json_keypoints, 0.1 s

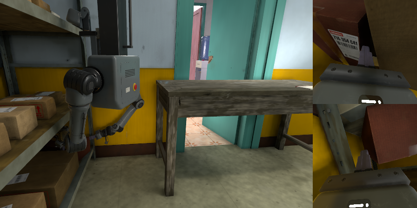R 464 -332 110, 90 24 -37, -23 97 7, 0. L 511 -64 143, 43 -27 -86, 10 96 -25, 0. Base. Camera -472 882 827, 25 -93 -26, -97 -26 2
{"right": {"points": [356.4, -360.2, 154.1, 466.6, -341.3, 109.6, 462.1, -321.9, 111.0]}, "left": {"points": [459.9, -31.6, 246.2, 512.3, -54.1, 140.1, 510.3, -73.4, 145.1]}, "base": [0.0, 0.0, 0.000]}

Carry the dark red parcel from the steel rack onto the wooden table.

{"right": {"points": [358.6, -356.2, 151.4, 469.8, -339.8, 108.0, 465.3, -319.2, 109.4]}, "left": {"points": [461.1, -31.4, 249.5, 513.8, -54.0, 143.6, 511.8, -73.5, 148.7]}, "base": [-0.1, 0.0, 0.000]}
